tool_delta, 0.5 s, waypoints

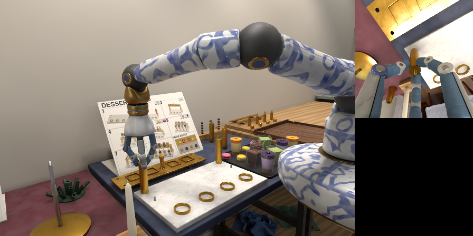R -118 283 671, -1 100 1, 93 1 -37, 19, tips 0 -16 146, 17 3 146, -12 14 146. Base. Camera 399, -1 22 98, 100 4 0

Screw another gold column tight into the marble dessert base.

R500500499500501457509t500494501i505504501m494502501 B500500500
